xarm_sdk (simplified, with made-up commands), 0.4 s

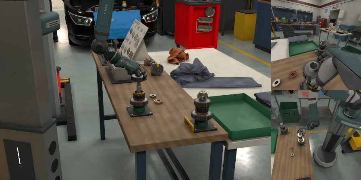R 242 -427 190, 56 -19 -81, -33 -94 0, 42, tips 16 10 125, 14 88 126, 6 45 63. Base. Camera -1202 -833 698, 90 26 -36, 27 -96 -2
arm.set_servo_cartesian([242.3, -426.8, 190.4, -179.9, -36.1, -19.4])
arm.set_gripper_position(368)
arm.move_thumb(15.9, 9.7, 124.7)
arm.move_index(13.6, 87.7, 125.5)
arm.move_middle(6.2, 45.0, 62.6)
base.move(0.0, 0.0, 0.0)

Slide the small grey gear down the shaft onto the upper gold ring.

arm.set_servo_cartesian([241.8, -427.1, 146.5, -180.0, -36.1, -19.4])
arm.set_gripper_position(232)
arm.move_thumb(19.3, 40.9, 119.6)
arm.move_index(16.9, 56.8, 121.8)
arm.move_middle(6.2, 44.5, 63.2)
